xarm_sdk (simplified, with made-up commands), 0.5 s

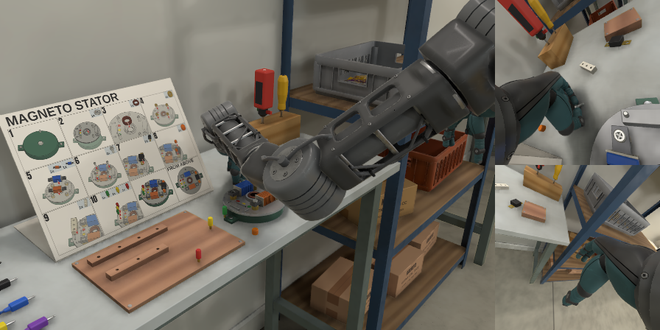R 384 -30 109, 0 0 -100, 100 0 0, 86, tips 15 -4 125, 24 97 125, 6 98 125, -10 40 66. L 565 458 -4, 0 0 -100, -87 49 0, 1, tips 17 -34 106, 18 -57 108, 6 -44 72, -10 -40 64. Base. Camera -473 733 529, 88 -25 -41, -27 -96 1
right.set_servo_cartesian([383.8, -30.3, 108.6, -180.0, -0.1, 90.3])
right.set_gripper_position(764)
right.move_thumb(15.2, -4.0, 124.5)
right.move_index(23.6, 97.0, 125.3)
right.move_middle(6.3, 97.6, 125.0)
right.move_ring(-10.0, 40.3, 65.6)
left.set_servo_cartesian([564.5, 457.9, -4.0, 179.9, 0.2, -119.7])
left.set_gripper_position(9)
left.move_thumb(17.3, -34.4, 106.0)
left.move_index(18.5, -56.9, 107.7)
left.move_middle(6.2, -43.8, 71.7)
left.move_ring(-9.9, -40.3, 63.6)
base.move(0.0, 0.0, 0.0)

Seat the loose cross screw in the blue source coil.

right.set_gripper_position(763)
right.move_thumb(15.2, -4.0, 124.4)
right.move_index(24.1, 97.2, 125.3)
right.move_middle(6.3, 97.8, 125.0)
right.move_ring(-10.0, 40.3, 65.9)
left.set_servo_cartesian([564.5, 458.2, 10.9, 179.9, 0.2, -119.7])
left.set_gripper_position(0)
left.move_thumb(17.3, -35.5, 105.6)
left.move_index(18.4, -55.6, 107.3)
left.move_middle(6.1, -43.7, 72.0)
left.move_ring(-9.9, -40.3, 63.3)
